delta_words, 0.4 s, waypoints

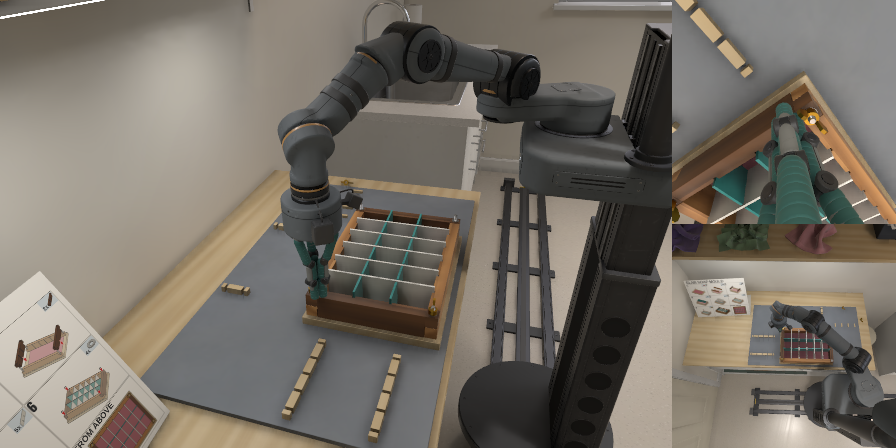R -52 570 735, 1 100 1, -98 1 20, 2. Base. Camera 671, -2 50 86, 100 3 0

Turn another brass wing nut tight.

R left 6 up 22 away 8 tipnear 1 ccw 16 open 35 B500500500
